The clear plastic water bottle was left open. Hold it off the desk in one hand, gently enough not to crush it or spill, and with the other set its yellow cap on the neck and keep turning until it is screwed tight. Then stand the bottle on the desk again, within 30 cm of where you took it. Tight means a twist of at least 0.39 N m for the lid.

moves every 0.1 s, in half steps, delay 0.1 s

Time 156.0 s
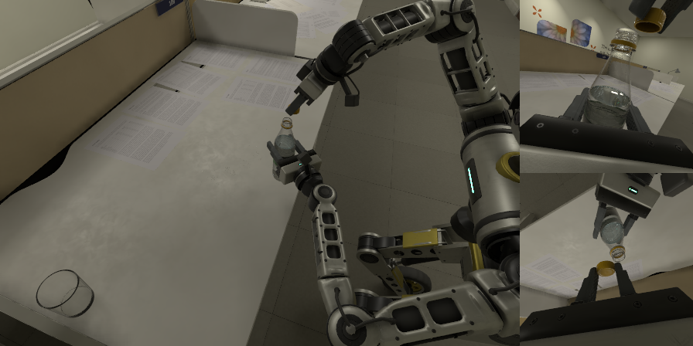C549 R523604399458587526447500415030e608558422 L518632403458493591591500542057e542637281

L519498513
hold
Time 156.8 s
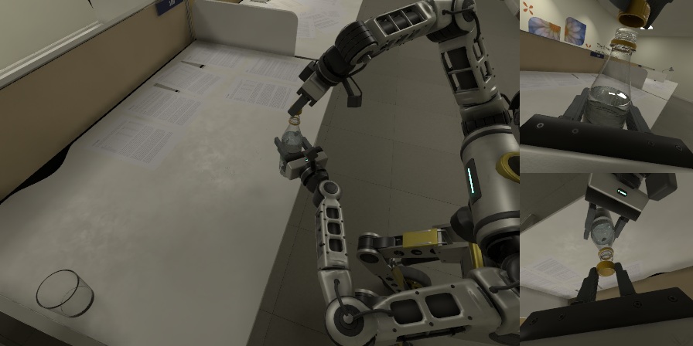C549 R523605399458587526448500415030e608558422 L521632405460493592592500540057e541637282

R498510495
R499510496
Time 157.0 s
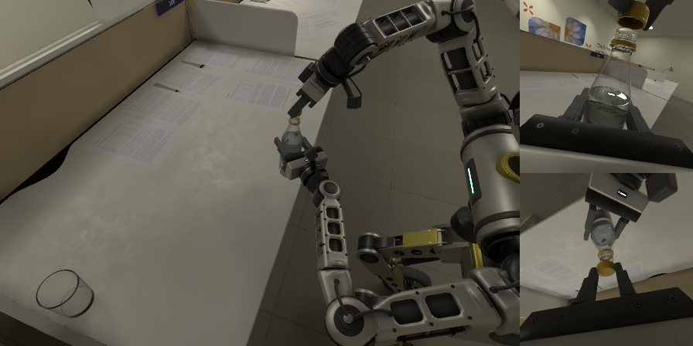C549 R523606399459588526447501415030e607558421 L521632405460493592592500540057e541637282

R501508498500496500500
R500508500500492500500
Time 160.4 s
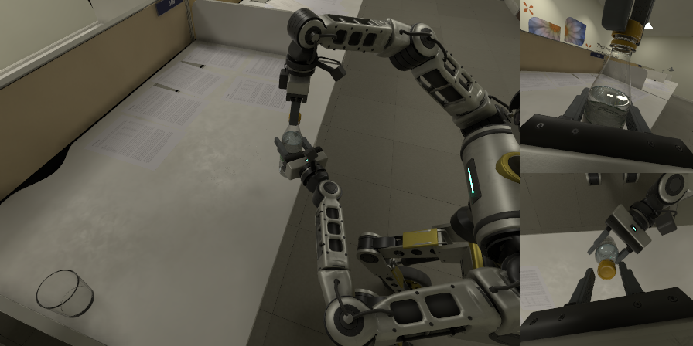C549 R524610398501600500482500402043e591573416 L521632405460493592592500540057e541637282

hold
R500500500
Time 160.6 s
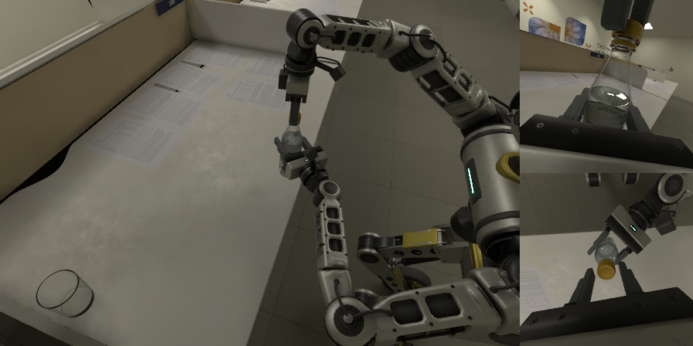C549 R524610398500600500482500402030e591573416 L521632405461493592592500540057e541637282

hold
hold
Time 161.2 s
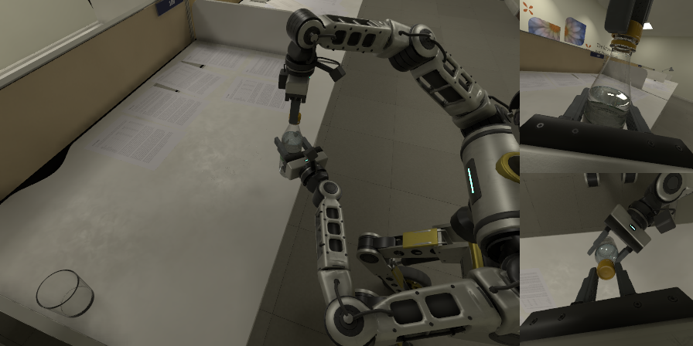C549 R524611398500600500469500405030e591572415 L521633405461493592592500540057e542637282

R502502501500600500500
R501502503499606502500
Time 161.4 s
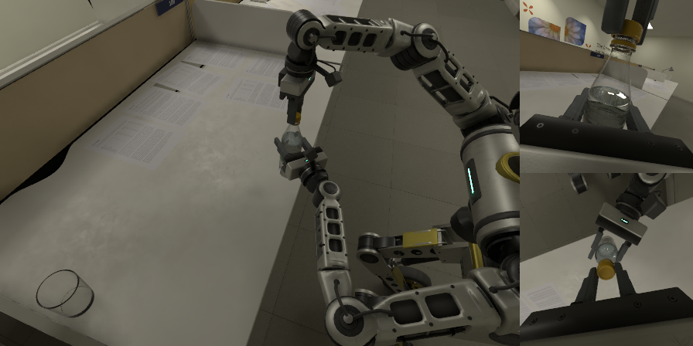C549 R524611398501600500439501421030e592571415 L521633405461493592592500540057e542637282

R500502500501606503500
R500502500501608503500e508486490
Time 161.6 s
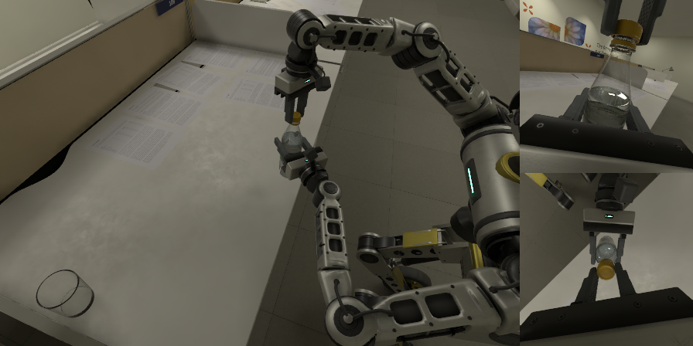C549 R524611398500600500412500452030e592570414 L521633405461493592592500540057e542637282

R500502500501608503500
R500502500501606503500
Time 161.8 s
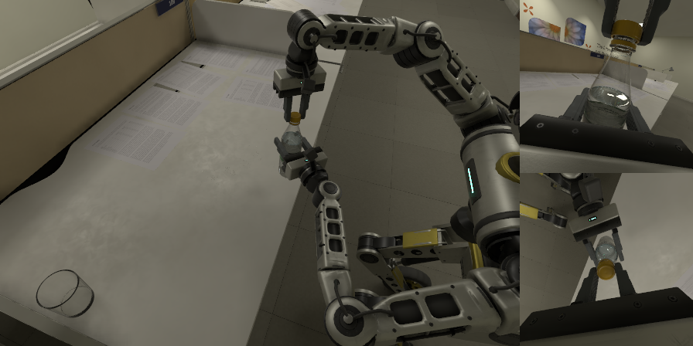C549 R524611398500600500400500491030e593569413 L521633405461493592592500540057e541637282

R500502500501606503500
R500504500501608503500
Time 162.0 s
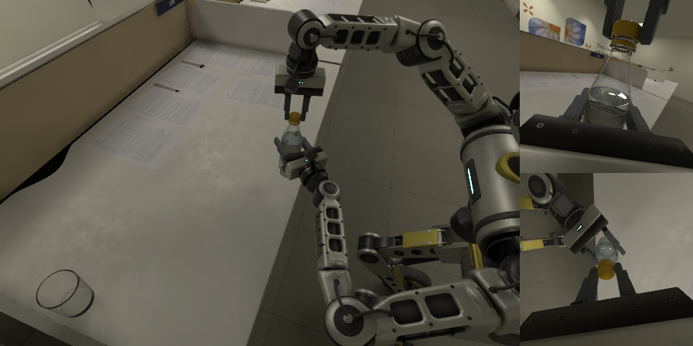C549 R524611398500600500405500531030e594568412 L521632405461493592592500540057e541637282

R499504502501608503500e500500506
R497502501503608503500
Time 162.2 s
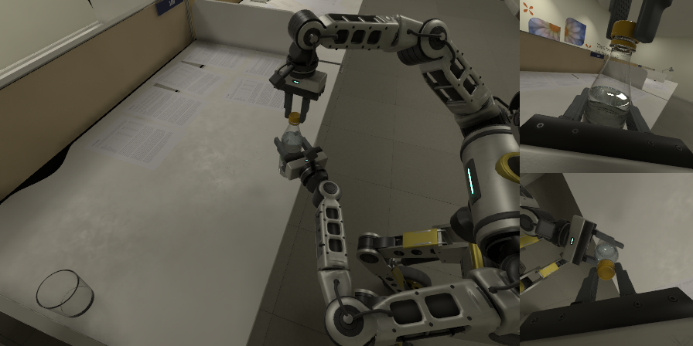C549 R524611398500600500425500566030e594568412 L521632405461493592592500540057e542637283

R497502501503608503500e499502504
R497502501503608503500
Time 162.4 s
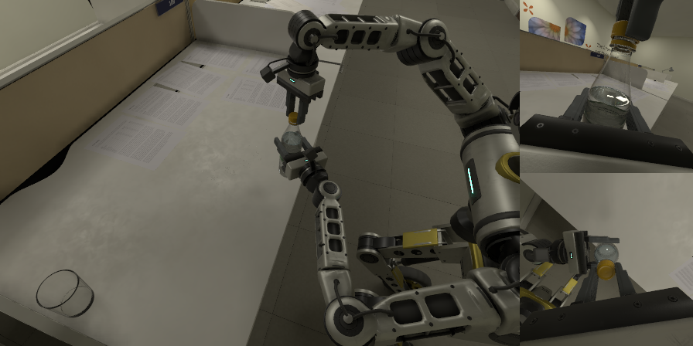C549 R524611398500600501458500591030e594568413 L521632405460493592592499540057e541637283

R499504504501608503500
R499502502504608501500e500500500
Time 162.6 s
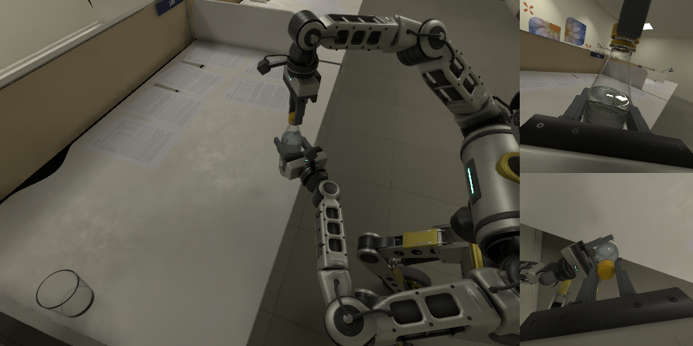C549 R524611398500600500498500600030e594568412 L521633405460493592592499540057e541637283

R499502502504608501500
R499504504504608501500e498502499
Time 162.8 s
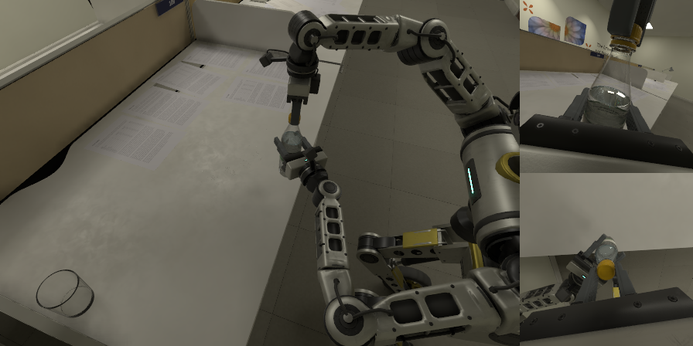C549 R524611397500600501538499593030e594568412 L521632405461493592592499540057e541637283

R499504504504608501500
R499502504502608501500e498504499
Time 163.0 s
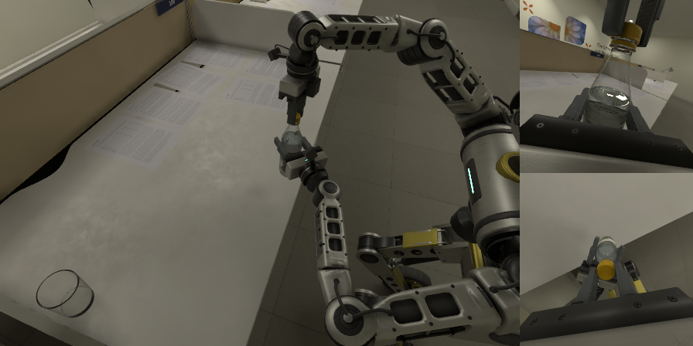C549 R524611397500600501571499570030e593568412 L521633405461493592592499539057e541637283

R499502502502608501500 L501496498499500502500
R499504504502608501500e496504501
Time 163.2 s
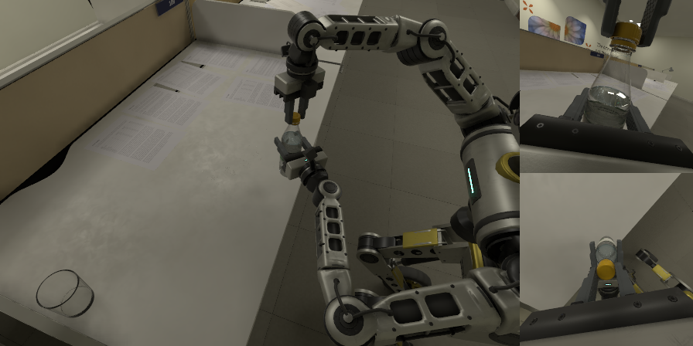C549 R524611397500600500593500536030e593568412 L521632405461493592592499539057e541637283

R499502502503604499500
R499502502503588499500
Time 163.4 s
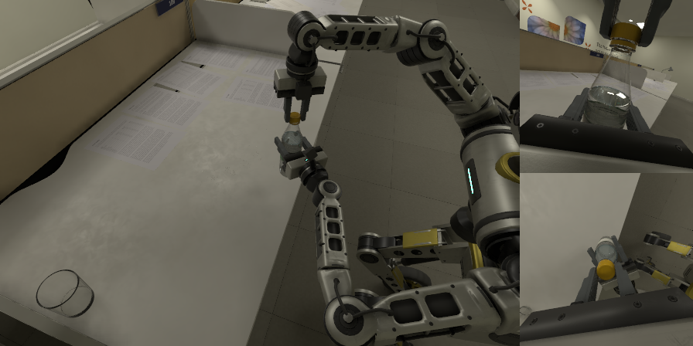C549 R524611397500600500600500496030e593569412 L521632405461493592592499539056e541636283

R499502502502570501500e499502504 L499496497499498502504
R500502500500556500500 L497498497499496502504
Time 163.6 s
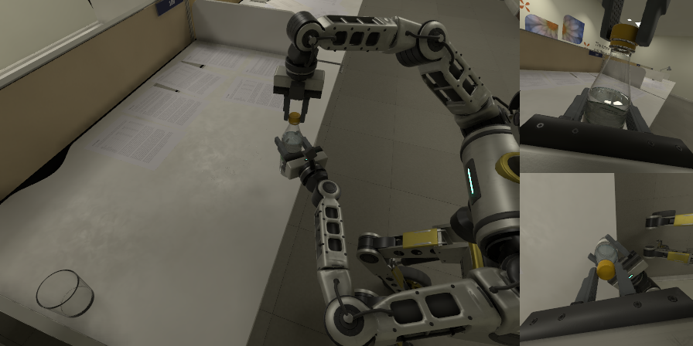C549 R524611398501600501595500468031e593569412 L521632405463494593593499537057e541636282

R499502502500544500500
R500502500500530500500 L499498497502494501500
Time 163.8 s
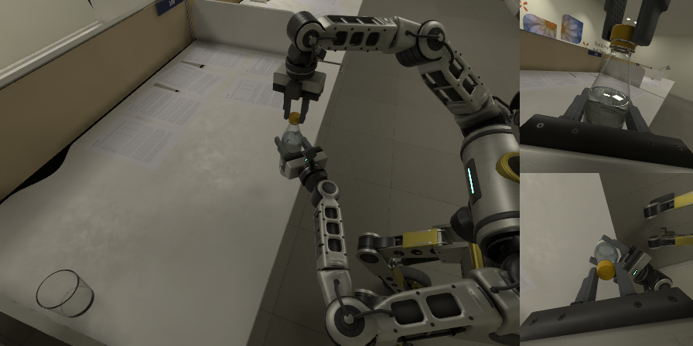C549 R524611398501600501588500452031e593569412 L521632405463494593593500537056e541636282

R500502500500518500500
R500502500500512500500
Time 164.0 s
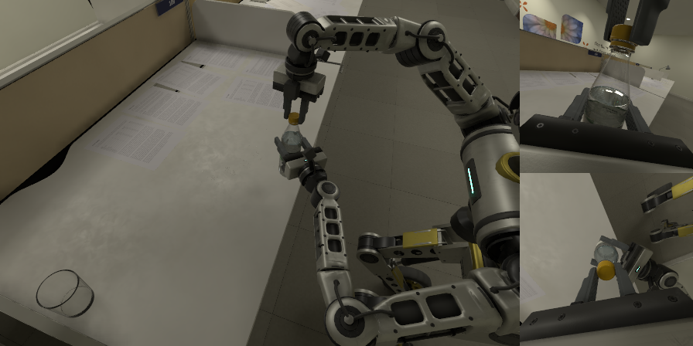C549 R524612398501600501584500445031e593569412 L521632405463494593593500537057e541636282

R500500500500510500500 L498496499500494500504
R500500500498510499500
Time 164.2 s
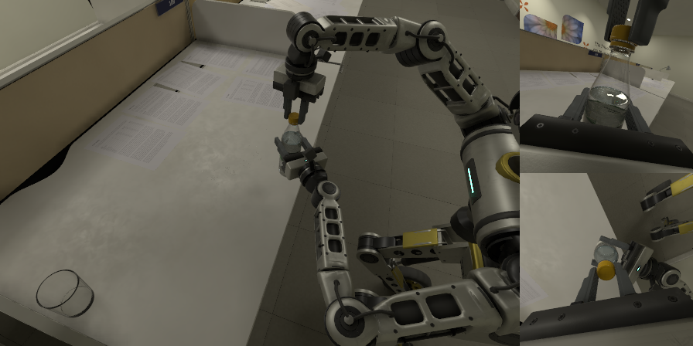C549 R524612398501600501582500443030e593568412 L521632405463494593593499537057e541636282

R500502500498510499500
R500502500500510500500
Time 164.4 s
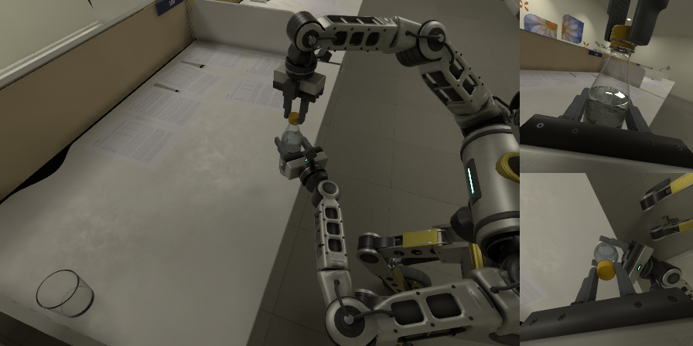C549 R524611398501600501581500442031e593569412 L521632405463494593593499537057e541636282

hold
L498498499502496501504
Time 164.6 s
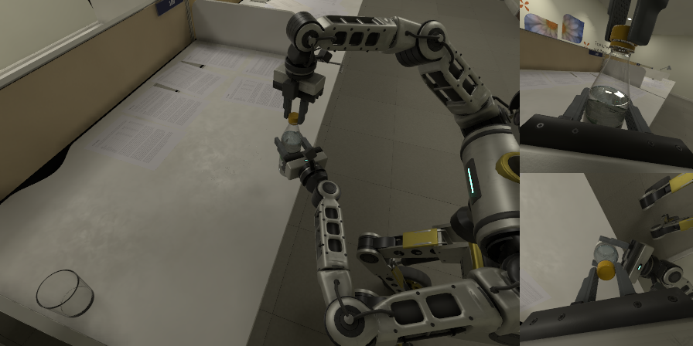C549 R524611398501600501580500440030e593568412 L521632405462494592593499538057e541636282

L498498499
hold
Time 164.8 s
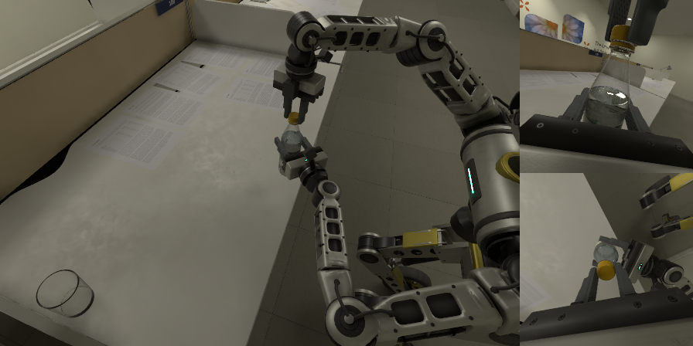C549 R524611398501600501580500440030e593568412 L521632405463494593593499538057e541636282

R503500499498506499500
R503502499498520499500
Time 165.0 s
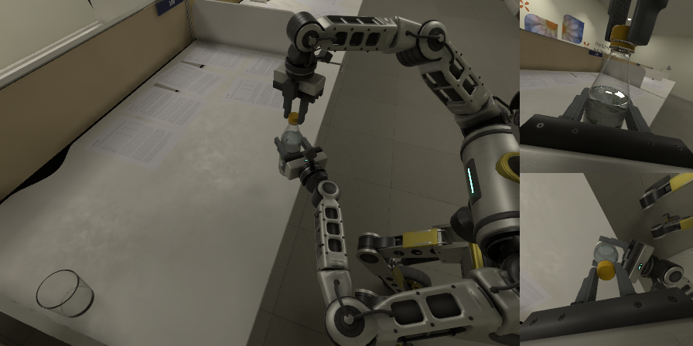C549 R524611398500600501580501440030e593568412 L521632405462494592593499538057e541636282

R501502498498536499500
R501500498498538499500
